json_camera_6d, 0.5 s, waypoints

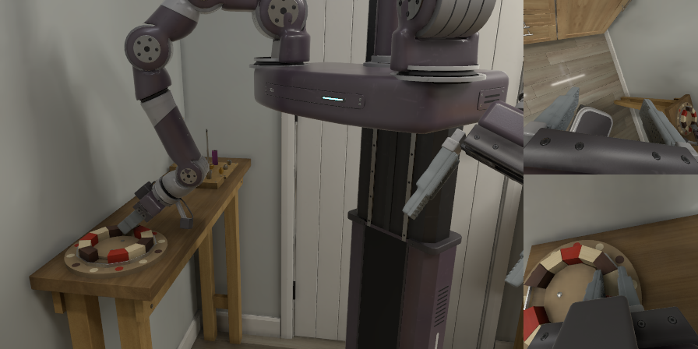R -322 120 1041, -75 58 32, 17 -30 94, 24. L 190 59 406, -56 82 10, -69 -53 49, 94. Base. Camera 463, -1 -95 -30
{"right": {"position": [-0.322, 0.120, 1.041], "rotation": [-0.641, -0.758, -0.122, 0.174, -0.298, 0.939], "gripper": 0.024}, "left": {"position": [0.190, 0.059, 0.406], "rotation": [-0.459, -0.202, -0.865, -0.691, -0.530, 0.491], "gripper": 0.094}, "base": [0.000, 0.000, 0.000]}

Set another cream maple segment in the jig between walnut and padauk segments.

{"right": {"position": [-0.322, 0.121, 1.041], "rotation": [-0.641, -0.758, -0.122, 0.174, -0.298, 0.939], "gripper": 0.039}, "left": {"position": [0.190, 0.060, 0.406], "rotation": [-0.459, -0.201, -0.865, -0.691, -0.531, 0.491], "gripper": 0.094}, "base": [0.000, 0.000, 0.000]}
